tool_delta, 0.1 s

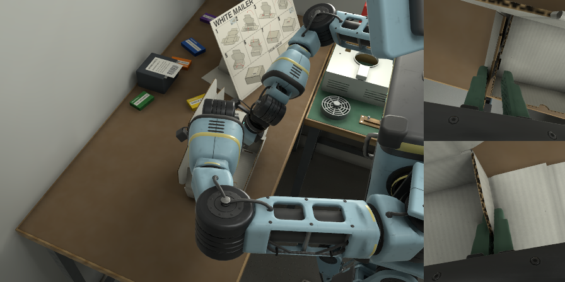R 77 994 837, -45 88 16, 36 1 93, 2. L 12 867 619, -4 99 -10, 36 11 93, 20. Base. Camera 1015, 1 76 65, 100 -1 0

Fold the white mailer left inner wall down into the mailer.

R491503512499499500498 L501500500499499500499 B500500500
